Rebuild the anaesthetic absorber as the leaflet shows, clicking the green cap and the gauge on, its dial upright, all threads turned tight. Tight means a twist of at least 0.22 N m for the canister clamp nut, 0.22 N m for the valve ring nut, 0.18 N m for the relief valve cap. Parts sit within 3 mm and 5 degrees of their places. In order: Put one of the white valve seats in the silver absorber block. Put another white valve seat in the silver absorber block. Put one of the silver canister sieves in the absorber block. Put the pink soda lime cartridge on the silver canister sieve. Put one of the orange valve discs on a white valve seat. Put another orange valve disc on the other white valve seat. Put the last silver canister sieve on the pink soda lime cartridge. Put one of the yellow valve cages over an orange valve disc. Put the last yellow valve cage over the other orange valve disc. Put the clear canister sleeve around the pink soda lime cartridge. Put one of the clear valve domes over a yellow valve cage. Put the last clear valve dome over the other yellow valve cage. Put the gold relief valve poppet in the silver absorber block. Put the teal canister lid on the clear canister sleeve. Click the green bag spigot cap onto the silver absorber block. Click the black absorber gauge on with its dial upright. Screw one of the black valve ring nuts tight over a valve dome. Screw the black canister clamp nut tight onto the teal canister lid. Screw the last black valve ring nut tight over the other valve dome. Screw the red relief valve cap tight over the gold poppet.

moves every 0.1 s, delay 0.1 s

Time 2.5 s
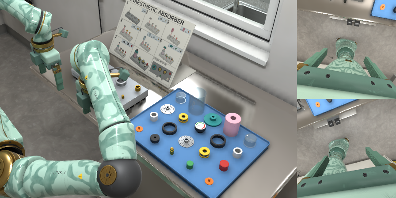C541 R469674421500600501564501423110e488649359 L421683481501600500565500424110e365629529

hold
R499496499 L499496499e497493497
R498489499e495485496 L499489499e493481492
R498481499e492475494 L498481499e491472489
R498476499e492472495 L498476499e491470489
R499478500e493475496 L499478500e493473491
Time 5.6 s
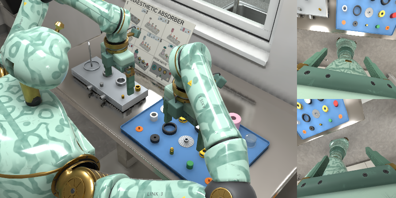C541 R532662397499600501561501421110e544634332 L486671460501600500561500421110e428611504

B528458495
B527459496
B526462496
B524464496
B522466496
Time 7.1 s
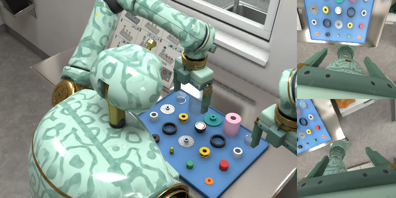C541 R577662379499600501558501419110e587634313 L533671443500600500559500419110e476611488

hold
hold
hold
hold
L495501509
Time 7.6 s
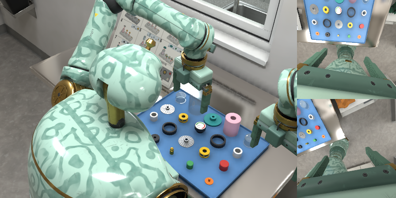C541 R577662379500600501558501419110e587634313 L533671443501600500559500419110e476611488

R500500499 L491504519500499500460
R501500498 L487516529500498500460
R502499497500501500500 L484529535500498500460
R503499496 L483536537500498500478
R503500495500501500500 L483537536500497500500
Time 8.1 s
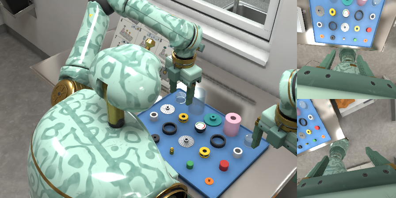C541 R578662377499600501558501418110e587634312 L526682459501600500561499421050e466621500

R504500494 L484537535500497501500
R504499493500501500500 L484537535501497501500
R504499493500502500500 L484537535501497500500
R504499494 L484538535500497500500
R503500495e495496494 L484538535500498500500
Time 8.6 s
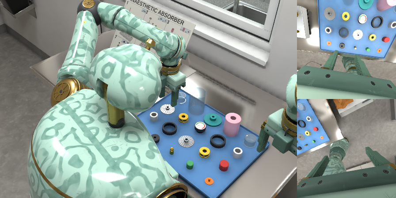C541 R580662374499600501556501417110e586635308 L518703479500600499566499425050e453638511

R503500496499501499500 L485539535501498500500
R502499496 L485540533501497500500
R502499496500501500500 L486540532500497500500
R502500497 L487541529501497500500
R501500498 L489540525501497500500
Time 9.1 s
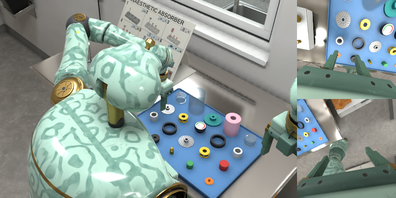C541 R582662372500600501555501416110e584634306 L510726497500600499570500428050e442653514

L492532517
R500499499 L496523509
L499511503
R500500499
L500499500
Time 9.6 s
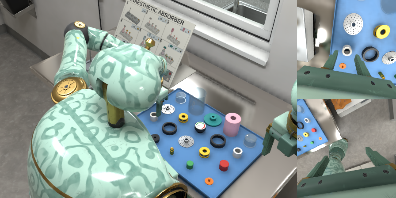C541 R582662372500600501555501416110e584634306 L508736502500600500570500429050e440659515

hold
L500501500
L502507500
L503513501
L502514502
L500510501
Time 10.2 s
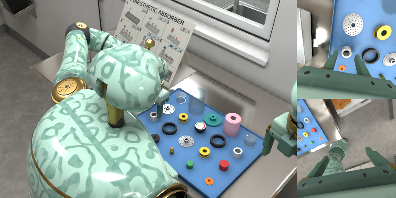C541 R582662372500600501555501416110e584634306 L509740502500600500571500429050e442660515

L499505500
hold
hold
L500499499500500500469
hold
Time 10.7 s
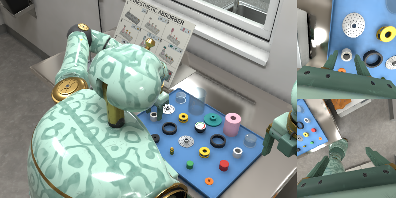C541 R582662372500600501555501416110e584634306 L509742502500600500571500429050e442661515

hold
L500500500
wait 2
L497489502
L494477507
L485471518
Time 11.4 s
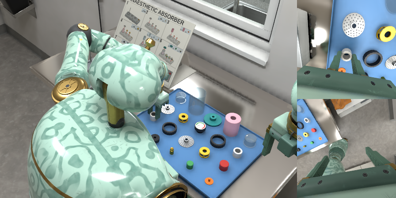C541 R582662372500600501555501416110e584634306 L508739503500600500570500429031e439659515

L476471528
L470476535
L468482538
L467487540
L466491541
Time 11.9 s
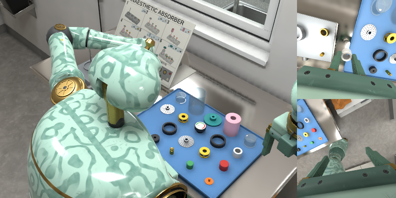C541 R582662372500600501555501416110e584634306 L494726520501600499570499429031e421661510

L465493541
L464493542
L465494541
L465495541
L465497541500500501500
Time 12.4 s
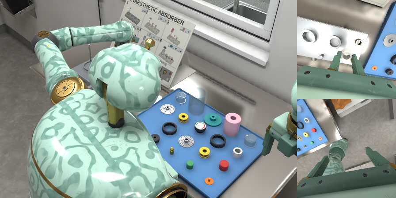C541 R582662372500600501555501416110e584634306 L475722543501600499570499429031e412664506

L465500541
L467505539
L471510535
L480513523
L490513511
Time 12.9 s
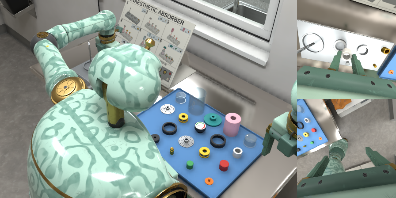C541 R582662372500600501555501416110e584634306 L459725563501600498570498429031e413664507

L496507504
L499502501
hold
hold
hold
L501501501
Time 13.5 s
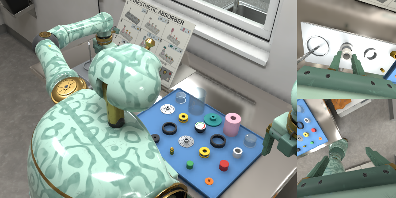C541 R582662372500600501555501416110e584634306 L457728565500600499570499429031e413665507

L502502502501500500500
L502504502
L501505501
L499505500
L499505499
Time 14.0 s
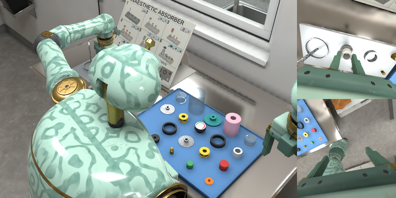C541 R582662372500600501555501416110e584634306 L458730565500600500570500429031e415665508

L500505499
L500505500
L500505500
L500505500
L500503499
